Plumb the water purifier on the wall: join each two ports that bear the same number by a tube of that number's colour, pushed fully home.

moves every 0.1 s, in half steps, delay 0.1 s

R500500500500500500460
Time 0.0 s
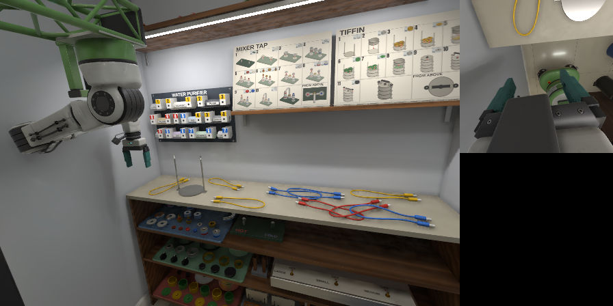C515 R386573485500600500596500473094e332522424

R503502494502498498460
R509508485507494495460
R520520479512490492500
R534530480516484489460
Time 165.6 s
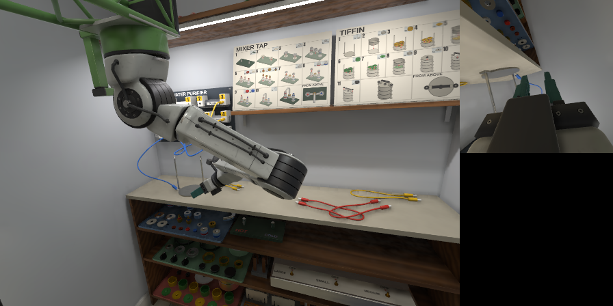C515 R454603464422554534451483414033e526549367

R526484501466538528500
R522488504469536525500
R518494503476526518500
R516498501486516512500
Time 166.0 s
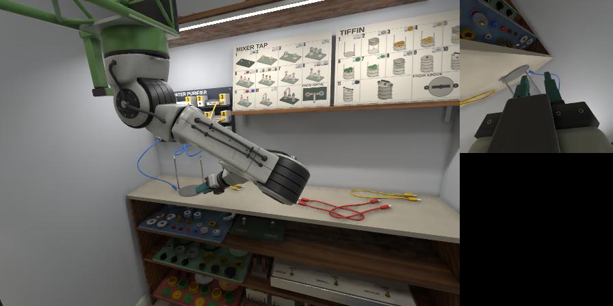C515 R460599465423548542437454437033e525548360

R510500500493508505500
hold
hold
hold
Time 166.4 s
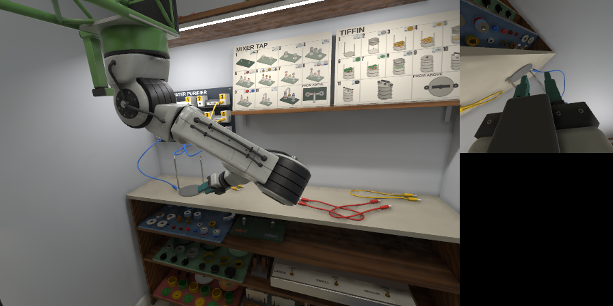C515 R461599465424547544436449443033e525548358

R500500500
R487504502505498495500
R462510507513492486500
R439518513523484478500
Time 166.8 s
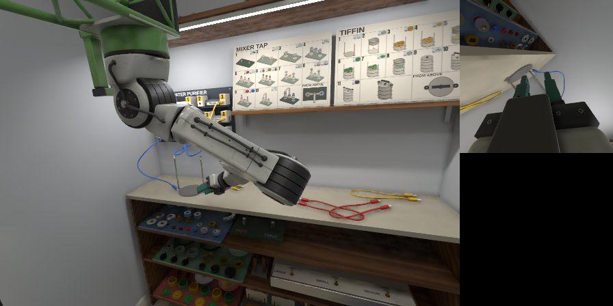C515 R459600465424548544435452441033e525548359

R428530517533476467500
R420534524536472460500e466560538
R418528537533472455500e430596538
R420520558525476452500e414606557
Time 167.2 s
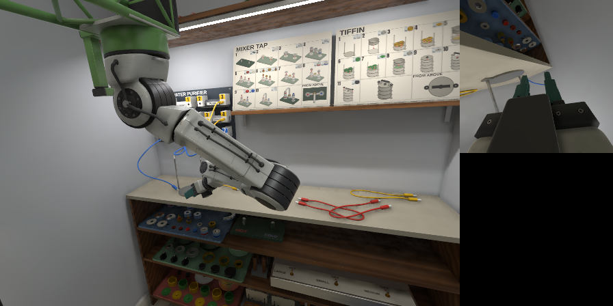C515 R443606469429556543440484422033e522555366

R422512577521482445500e415592594
R430504582515490444488e410580611
R440496580508496447500e383580604
R451492576505502450500e358574593
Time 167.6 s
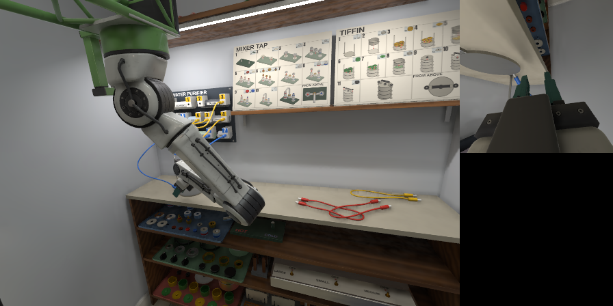C515 R427609485449574544451517415033e503575384

R462492562502506456500e366554574
R473494546501510462500e399530562
R478494541502512466500
R480490541505514464500
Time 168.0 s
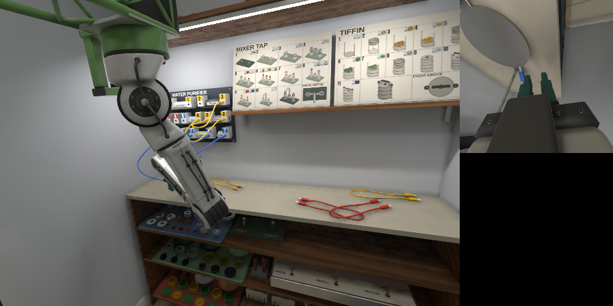C515 R419607496476585546455532417021e477586400

R482486539505520460500
R485484536508528459500e460478584
R496490524511534463500e427502539
R504502509514536470500e410522493
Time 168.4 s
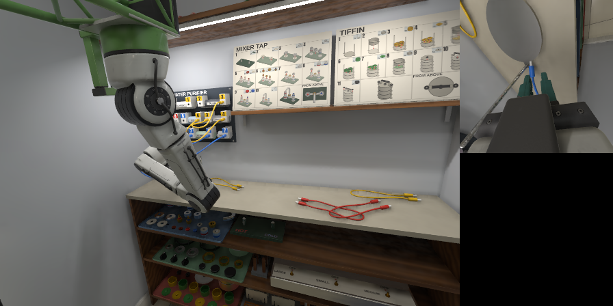C515 R416604505509585552453549427021e470583418

R507516503512526482500e428522474
R506522509508514491500e457514480
Re482506488
R500506502
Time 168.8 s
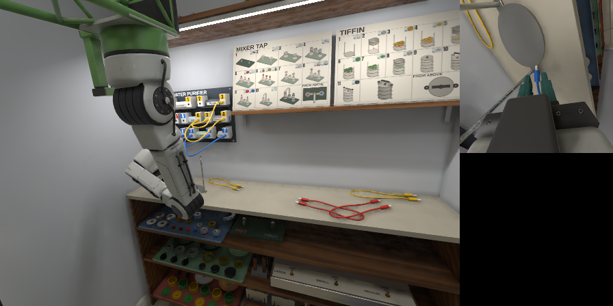C515 R417608506527580554448559438021e455586415

R500500500
hold
hold
hold
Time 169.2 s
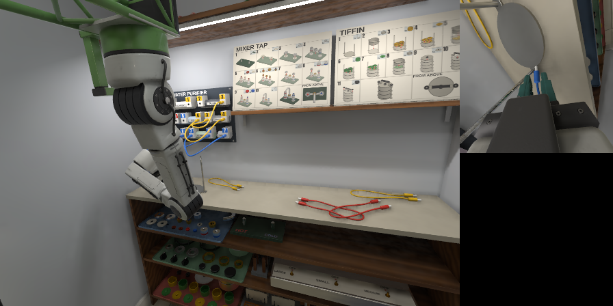C515 R417608506527579555448560438021e455587415

hold
R498506512502500509500
R496514524505498517500
R497520528506498522500e495508481
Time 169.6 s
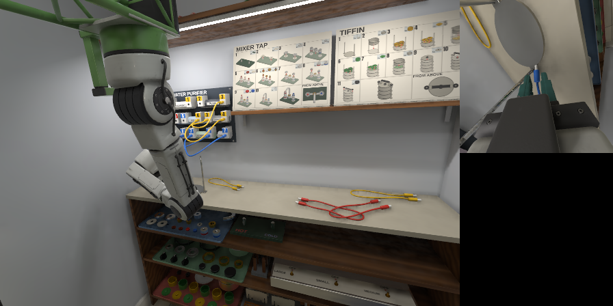C515 R416609508523580555446558439021e455587415

R495518526506498522500e492510478
R496516520506498513500
R499512514
R500508508502500502500
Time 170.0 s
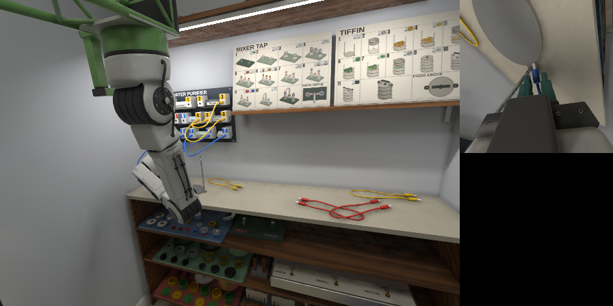C515 R415613513513580559440553440021e454588412

R501504506
hold
R500500500
hold
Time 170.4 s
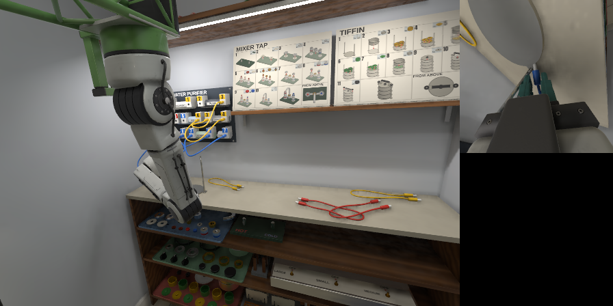C515 R416614514512580559440553441021e454588412

hold
hold
R500498500500500500479
hold
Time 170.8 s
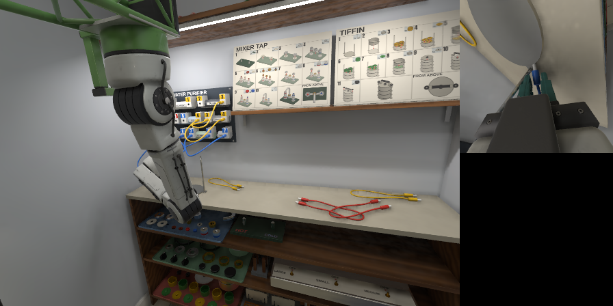C515 R416614514512580559440553440021e454588412

hold
R500500500
hold
hold
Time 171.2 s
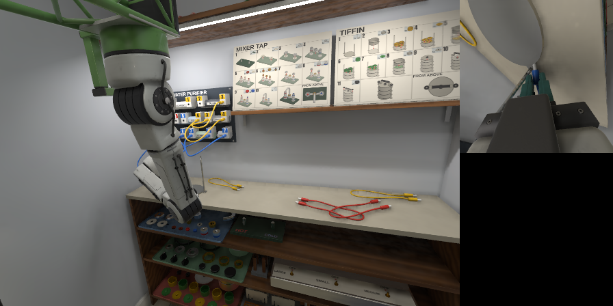C515 R416614514512580559440553441014e454588412

hold
hold
R497474481494494501500e486504489
R495446462488484500500e484504487
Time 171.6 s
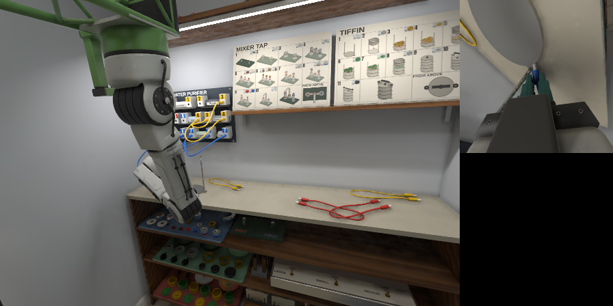C515 R415612513511581558441552439014e453588411

R488420443480468498500e498500500
R480406433476452498500e512492521
R475398430479444492500e518486536
R474400434486444489500
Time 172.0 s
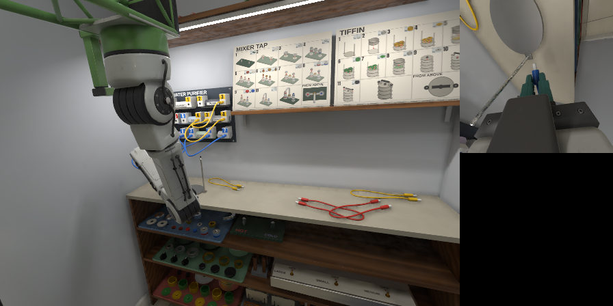C515 R413596501499587549460544420014e453588412

R480422456492456488500
R488446477498470489500e527478542
R492456490503478493500e570460560
R496460489503480493500e597444569
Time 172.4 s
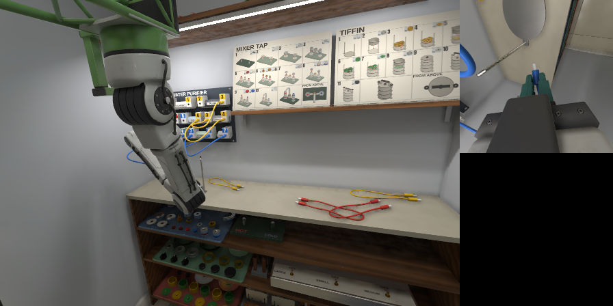C515 R409579493492589545490544411014e461582424

R503452493505474485500e599426580
R510426502511462476500e594400593
R523410521514454468500e583386591
R533408541517452463500e569388574
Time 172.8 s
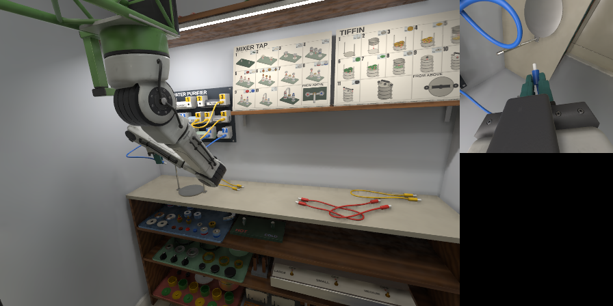C515 R411565494495586550521550416014e480562442

R544412559517452463500e569386556
R554418571515454462500e568390539
R555424575511452461500e572380528
R551430575507452461500e571358522
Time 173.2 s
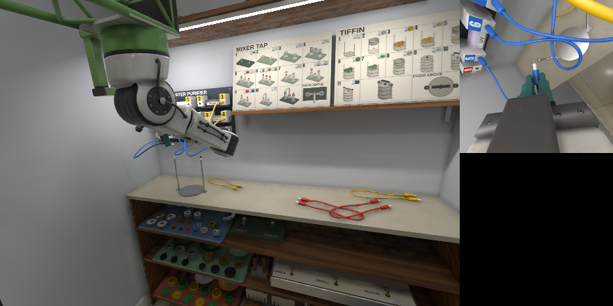C515 R421548508500581559561546436014e495538452

R544430571502454458500e549358521
R529432564496456457500e511378527
R515436562490464453500e481392535
R509440563489476451500e455392544
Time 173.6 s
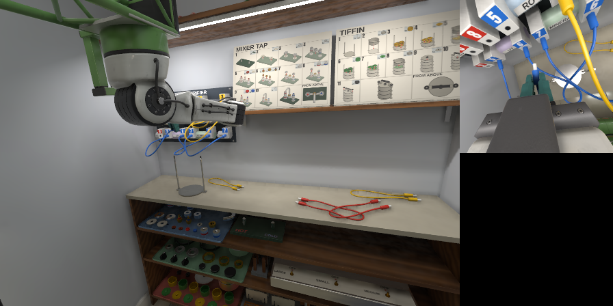C515 R427535521506581559587525457014e501516456

R507454560491488460500
R511478551496496477500e475428516
R512496535500498492500
R507498516500500498500
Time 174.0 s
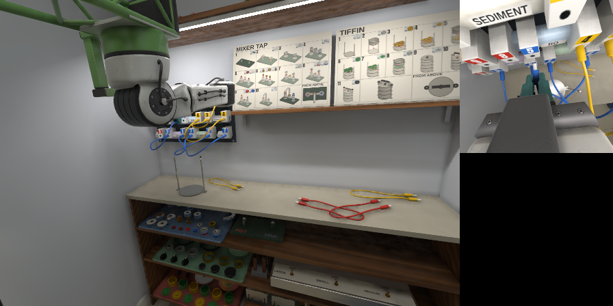C515 R429528534521580556593500464014e493495462

hold
hold
hold
hold
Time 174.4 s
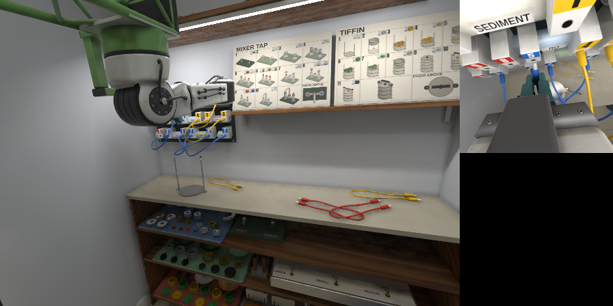C515 R430528534521580556593500464014e492495462

hold
hold
R501500504
R502498509
